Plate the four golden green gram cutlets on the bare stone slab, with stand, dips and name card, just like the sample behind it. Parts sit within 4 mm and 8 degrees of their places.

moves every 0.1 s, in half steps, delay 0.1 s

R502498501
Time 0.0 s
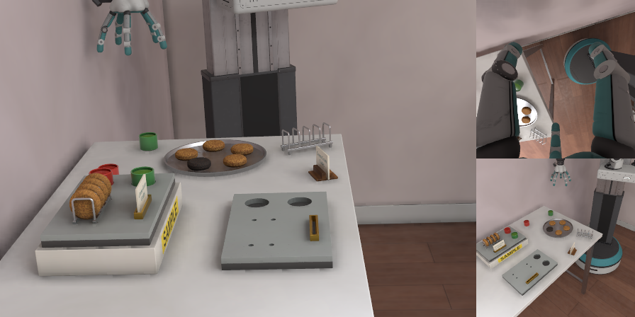C519 R420597788500600500596500529158t500410647i585472647m553573647r447573647l415472647e476462832

R503506492500506500500t500504500i496501500m498497500r502497500l504501500
R506516477500512500500t500507500i493502500m496494500r504494500l507502500
R512536450500524500500t500510500i491503500m494492500r506492500l509503500
R519556423500540500500t500510500i491503500m494492500r506492500l509503500
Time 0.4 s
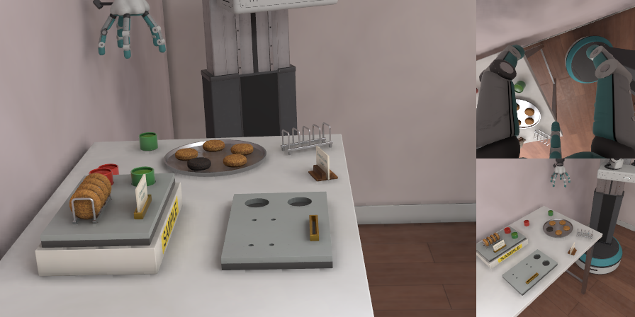C519 R421600785500600500597500523152t500416647i580474647m550568647r451568647l420474647e475463830

R522570405500550500500t500508500i490503500m494492500r506492500l510503500
R523574397499554502500t500506500i490503500m494492500r506492500l510503500
R524576395499556502500t500505500i490504500m494491500r506491500l510504500
R526576396497556501500t500506500i490504500m494491500r506491500l510504500
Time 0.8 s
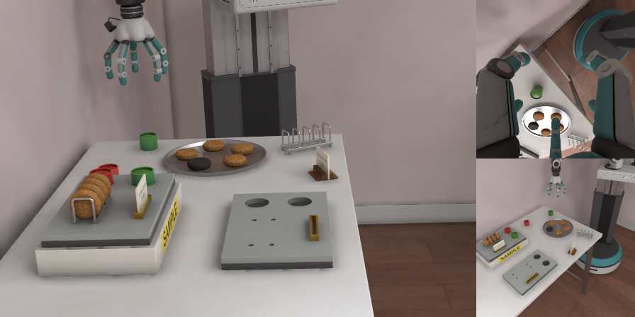C519 R425615764500600501599500485128t500426647i568478647m542558647r458558647l432478647e470473815

R523574399497554501500t500507500i490504500m494491500r506491500l510504500
R523572404497552501500t500507500i489503500m493491500r507491500l510503500
R520558422498544499500t500508500i489503500m493491500r507491500l511503500
R513538446498530499500t500508500i496501500m497496500r503497500l504501500
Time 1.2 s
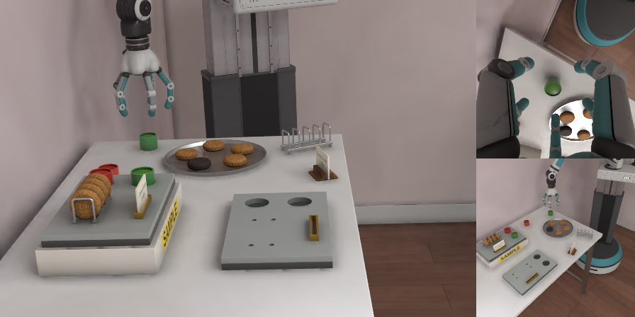C519 R430631742500600501586500449105t500435647i555482647m534547647r466547647l444482647e467489798

R507518473499516502500t500509500i496501500m497496500r503496500l505501500
R503504492499506502500t500508500i497501500l504501500
Rt500504500
Rt500505500
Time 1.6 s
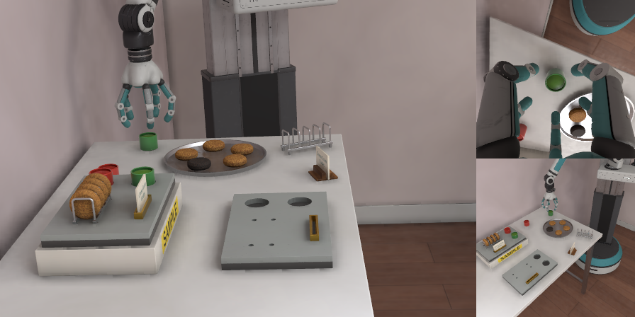C519 R431635736500600501580500439091t500445647i550484647m531542647r469543647l450484647e467496792

R501498503t500503499i495502499m497495499r503495499l505502499
Rt500508499i488504498m493490498r507490498l511504498
Rt500502500i498501500m499499500r501499500l501501500
R502496504t500499500i504499500m502503500r498503500l496499500
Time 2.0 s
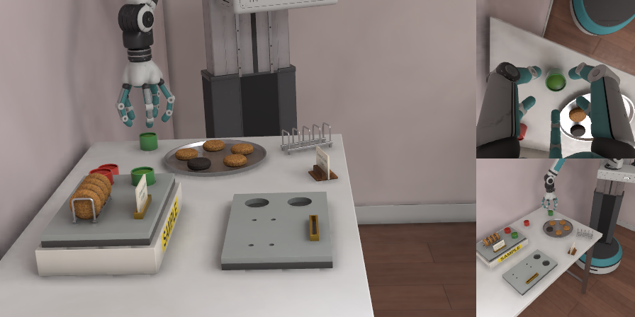C519 R431635736500600500580500440076t500451646i543486646m527536646r474536646l458486646e467496793

hold
R502496504m502503500r498503500
hold
R501498503
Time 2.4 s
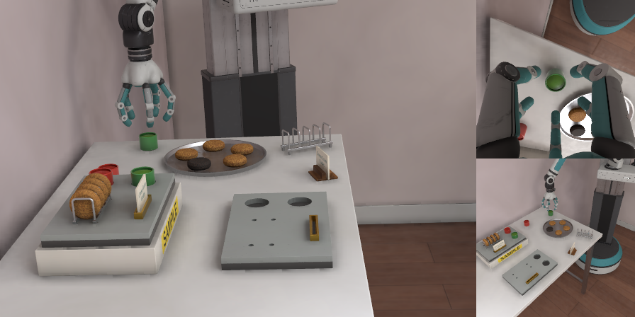C519 R431635737500600500580500440085t500449646i549484646m530541646r470541646l452485646e467495793

R501500503t500502500i498500500m499499500r501498500l502500500
R501508503t500505500i495501500m497496500r503496500l505501500
R502518501t500509500i492503500m495493500r505493500l508503500
R503530499t500510500i490504500m493491500r506491500l510504500
R501538498t500511500i489504500m493491500r507491500l511504500
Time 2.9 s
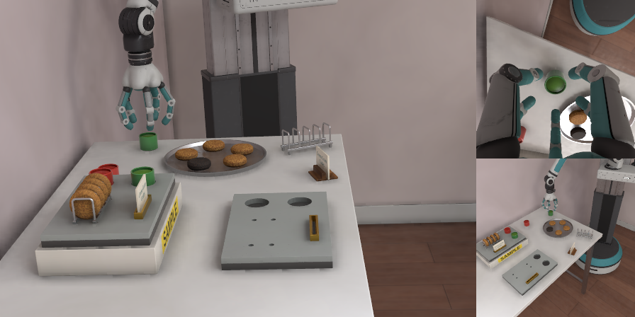C519 R431638737500600500580500440073t500456646i543486646m526536646r474536646l457486646e467497792

R502544501t500511500i489503500m493491500r507491500l511503500
R501538503t500511500i489503500m493491500r507491500l511503500
R501526503m496494500
R501516503t500504499i495502498m497495498r503495498l505502498
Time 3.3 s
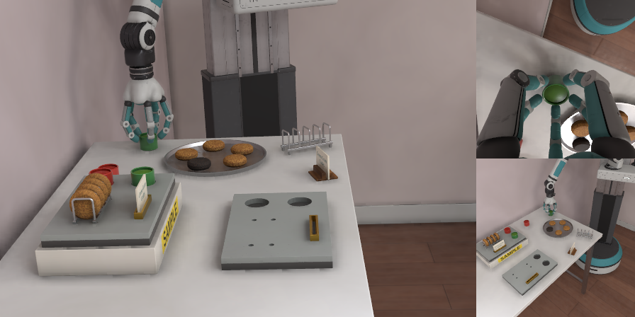C519 R431647736500600501580500440046t500469647i530490646m518526647r482525647l470490647e465503789

Rt500507497i490503496m494491496r506491496l510503496
R502502504t500511495i485505493m490486493r510487493l515505493
hold
hold
hold
Rm491488494
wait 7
R501490503
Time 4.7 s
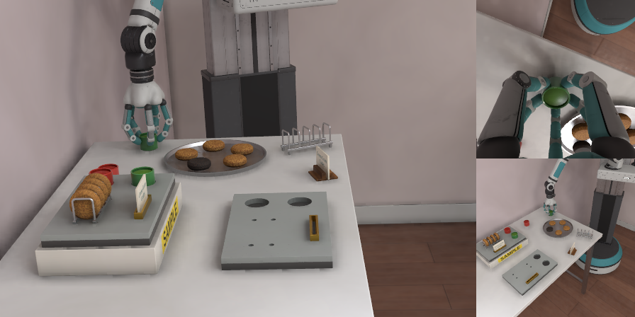C519 R431648736500600500580500440041t500471646i527491645m517523646r483523646l473491645e465505788

R501476503
R502452501
R503434502
R502426501
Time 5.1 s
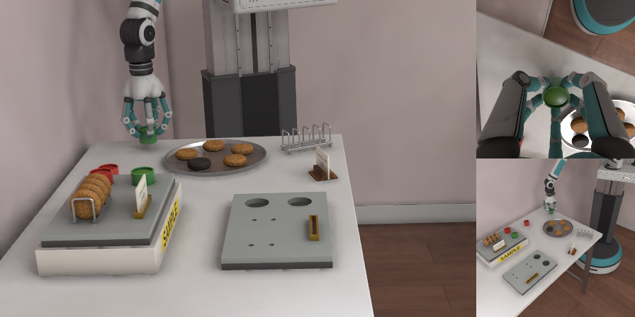C519 R431642736500600500580500440041t500471646i527491645m517523646r484523646l473491645e466501790

R501430503
R501446503
R502466504
R501484503
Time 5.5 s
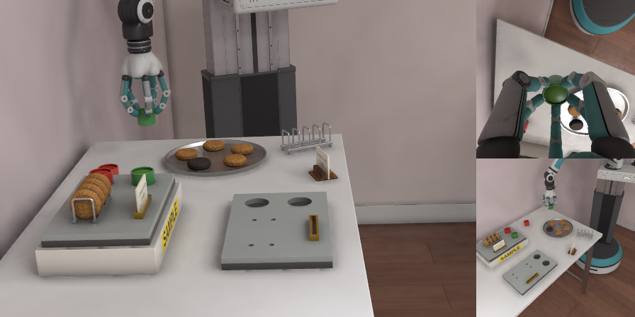C519 R431629736500600500580500440041t500471646i527491645m517523646r484523646l473491645e468492794

hold
hold
Rr508487493l514503494
hold
B501502498
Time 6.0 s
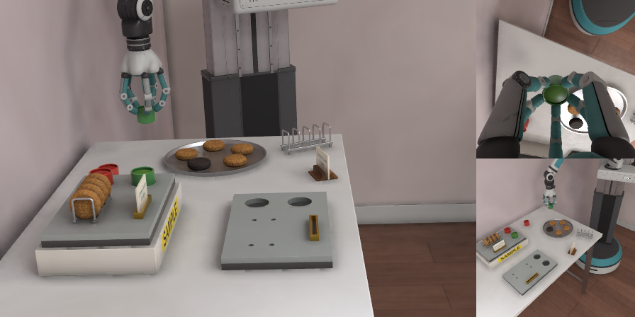C519 R431628736500600500580500440041t500471646i527491645m517523646r484523646l473491645e469491795

B502506493
B503511488
B504516483
R503496502 B505520478
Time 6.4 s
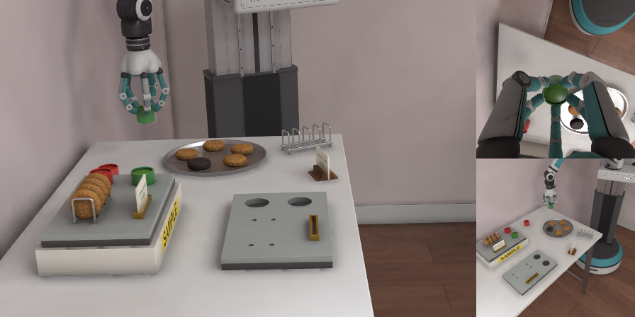C519 R431628738500600500579500438041t500471646i527491645m517523646r484523646l473491645e470491796

B507524473
B508528469
B509533464
B511537460
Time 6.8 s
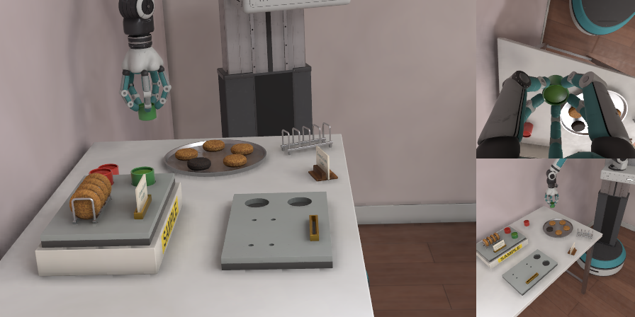C519 R431628744500600500574500432041t500471646i527491645m517523646r484523646l473491645e475491798

B512540456
B513543451
B515547447
B516551444
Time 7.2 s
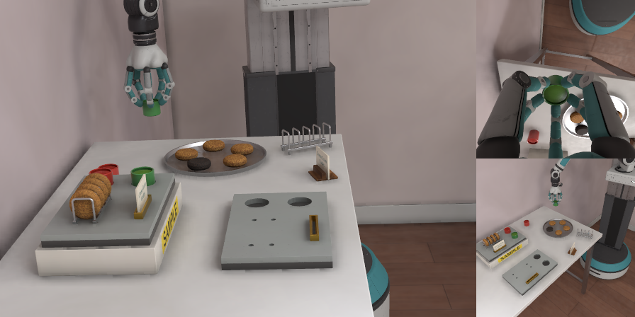C519 R433628754500600500564500423041t500471646i527491645m517523646r484523646l473491645e483491803

B517554440
B518556437
Rt500511495m491488493r507488494l513504494 B519559434
B520562431
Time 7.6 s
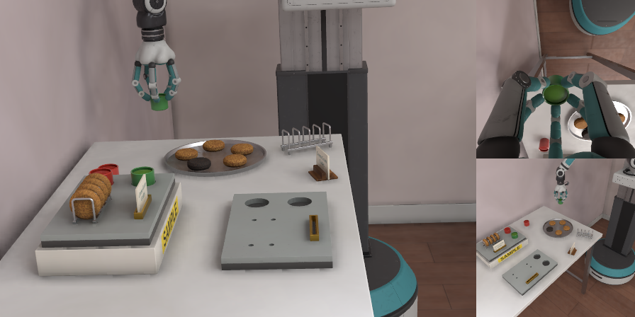C519 R438628768500600500549500413041t500471646i527491645m517523646r484523646l473491645e495491806

B521564428
B522565427
B522567425
B523569423
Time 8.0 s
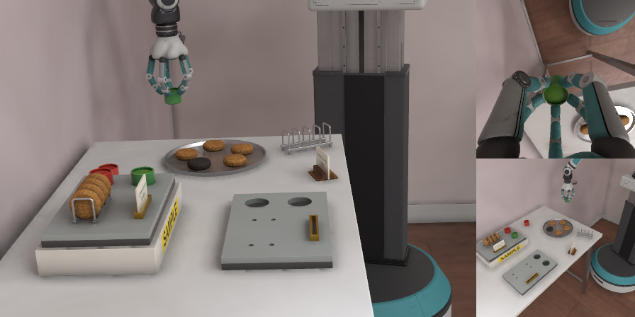C519 R446628783500600500530500405041t500471646i527491645m516523646r483523646l473491645e510491808

B523570421
B524571420
B524571420
Ri487503494r508488494 B524572420
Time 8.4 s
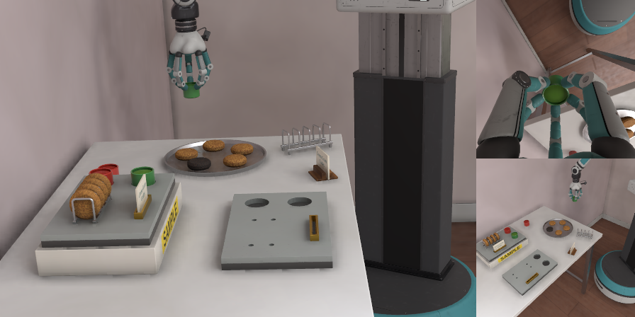C519 R458628796500600500506500400041t500471646i527491645m516523646r483523646l473491645e527491806

B524572419
B524572419
B524571420
B524570421
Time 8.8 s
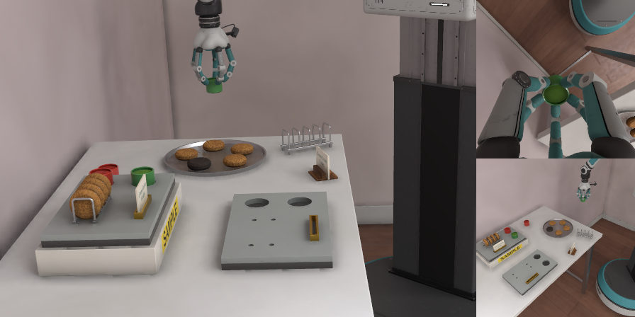C519 R474628807500600500482500402041t500471646i527491645m516523646r483523646l473491645e543491800

B524569422
B523568423
B522567425
B521565427
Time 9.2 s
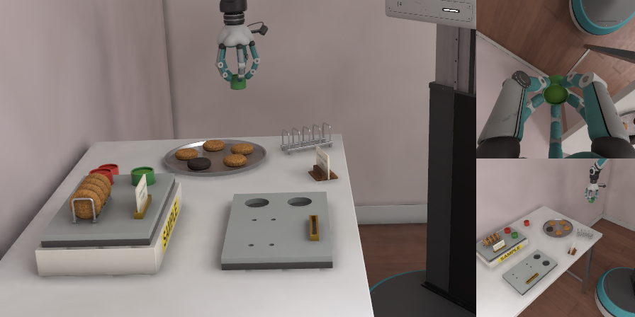C519 R492628813500600500460500409041t500471646i527491645m516523646r483523646l473491645e557491790

B520563429
B520561432
B519559435
Ri487503495m492488494 B518556438
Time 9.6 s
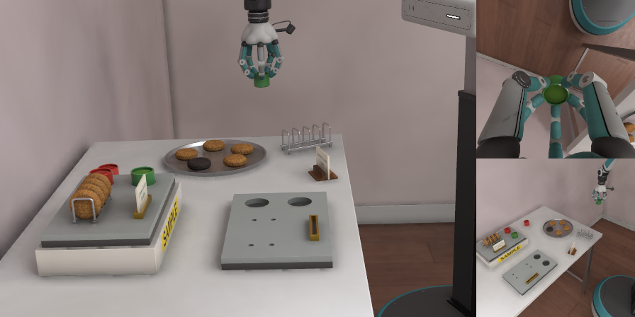C519 R509628816500600500441500419041t500471646i527491645m516523646r483523646l473491645e568491779

B516552441
B515549444
B514546448
B513543453
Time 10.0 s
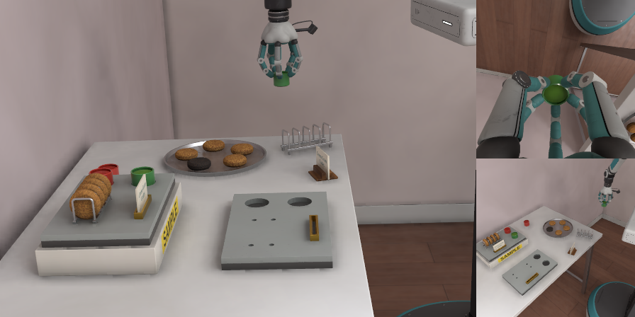C519 R523628815500600500427500431041t500471646i527491646m517523646r483523646l473491645e574491768

B512539457
B511535461
B509531465
B507527470
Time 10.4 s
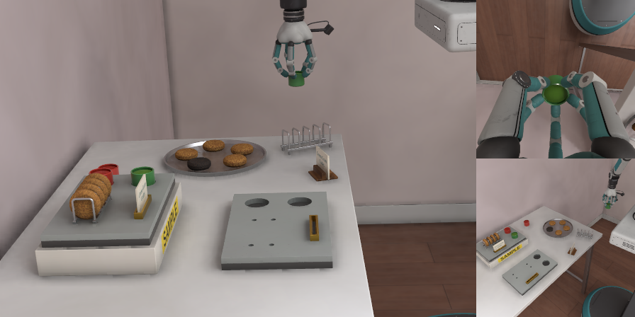C519 R533628812500600500419500441041t500471646i527491646m517523646r483523646l473491645e578491759

B506523475
B505519480
B504514484
B503509489
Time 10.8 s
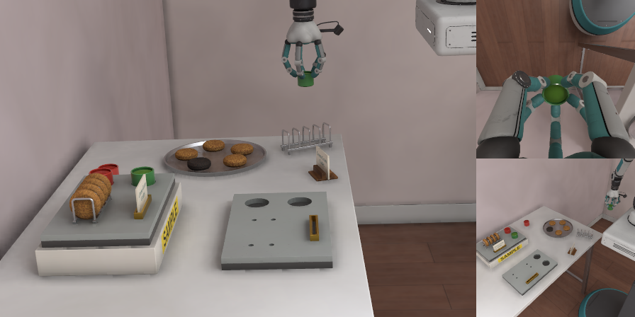C519 R539628810500600500415500448041t500471646i527491646m517523646r483523646l473491645e579491754

B501505494
hold
hold
hold
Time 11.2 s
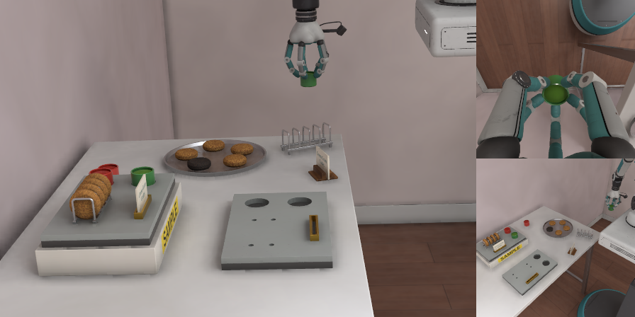C519 R540628810500600500413500450041t500471646i527491646m517523646r483523646l473491645e580491752

hold
hold
hold
R502496497
